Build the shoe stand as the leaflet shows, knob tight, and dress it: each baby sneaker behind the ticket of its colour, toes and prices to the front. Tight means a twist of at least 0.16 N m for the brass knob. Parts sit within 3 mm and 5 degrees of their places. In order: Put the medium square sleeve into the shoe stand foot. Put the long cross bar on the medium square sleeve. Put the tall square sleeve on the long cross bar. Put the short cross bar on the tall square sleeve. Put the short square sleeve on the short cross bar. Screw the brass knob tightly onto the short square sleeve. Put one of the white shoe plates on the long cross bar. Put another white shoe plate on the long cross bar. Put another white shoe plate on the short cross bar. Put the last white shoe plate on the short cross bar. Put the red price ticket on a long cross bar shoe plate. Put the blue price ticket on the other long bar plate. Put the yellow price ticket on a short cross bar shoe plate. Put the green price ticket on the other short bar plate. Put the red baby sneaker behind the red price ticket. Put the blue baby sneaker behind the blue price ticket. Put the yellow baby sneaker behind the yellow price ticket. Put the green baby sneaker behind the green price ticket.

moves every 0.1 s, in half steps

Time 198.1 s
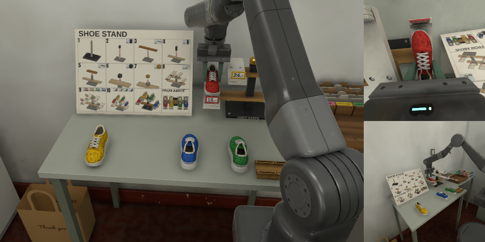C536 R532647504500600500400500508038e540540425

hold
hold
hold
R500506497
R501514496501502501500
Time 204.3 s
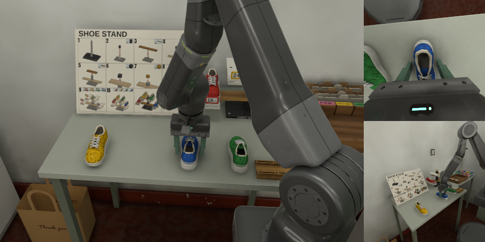C536 R511672437500600501400500508064e519528401

hold
R501500499500500500496
hold
R501498499500500500496
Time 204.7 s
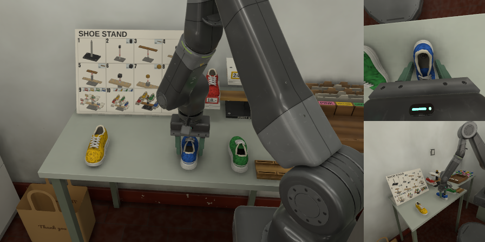C536 R511672437500600500400500508056e519528401

hold
R501498499500500500496
hold
R504500498500500500496
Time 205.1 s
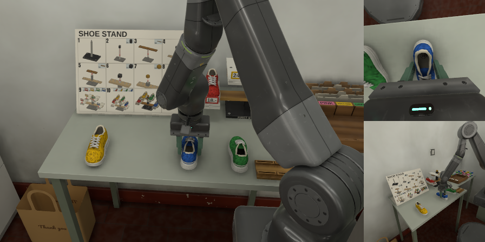C536 R511672437500600500400500508048e519528401

hold
R501498499500500500496
R501498499
hold
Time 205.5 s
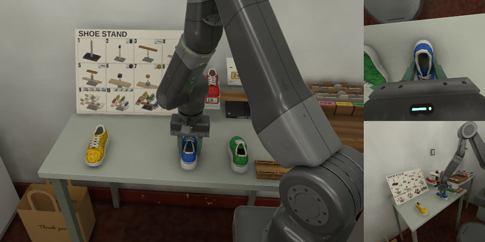C536 R511672437500600500400500508043e519528401

R503500497501500501496
R501500499501500501496
R501498499500500500506
hold
